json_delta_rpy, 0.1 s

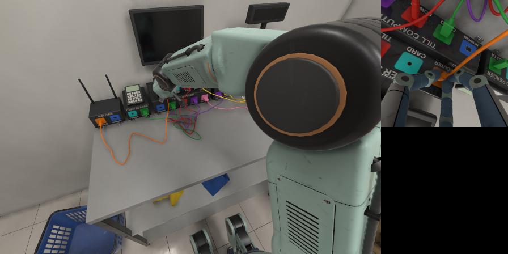R 659 95 113, 71 0 -71, 0 100 0, 4, tips 0 -15 145, 8 5 145, -1 6 143. Base. Head -21 47. Camera 90 182 490, 64 -24 -73, -35 -94 0

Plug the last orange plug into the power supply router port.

{"arm": {"grip": 0.05, "thumb": {"thumb_x": 0.0, "thumb_y": -2.3, "thumb_z": 0.1}, "index": {"index_x": 2.2, "index_y": 1.1, "index_z": 0.2}, "middle": {"middle_x": -2.2, "middle_y": 1.0, "middle_z": 0.2}}}
